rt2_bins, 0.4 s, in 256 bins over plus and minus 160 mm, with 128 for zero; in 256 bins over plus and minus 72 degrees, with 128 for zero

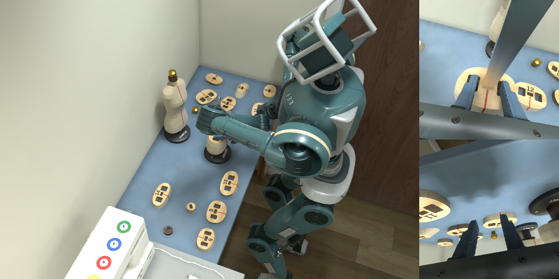R 292 -208 67, 64 -1 -77, 1 100 0, 38. L 385 -50 131, 79 -1 -61, -1 -100 0, 38. Base. Camera 10 1082 1567, 22 -59 -78, -94 -35 0

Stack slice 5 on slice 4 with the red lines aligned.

0 128 128 128 128 128 128 168 114 128 138 128 129 129 166 128 128 128
